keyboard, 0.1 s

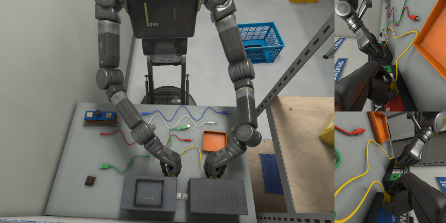R -4 839 145, 0 76 -65, 100 -6 -6, 15, tips 15 26 125, 15 68 126, 7 44 72, -10 41 64, -21 39 59. L 171 838 138, -4 75 -66, 100 3 -3, 15, tips 15 -26 124, 16 -68 125, 6 -44 72, -10 -41 65, -21 -39 59. Base. Camera 901, -2 89 46, 100 3 0

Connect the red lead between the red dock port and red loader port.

R> x1 middle 0 0 1 L> x1 middle 0 0 1 ring 0 1 1
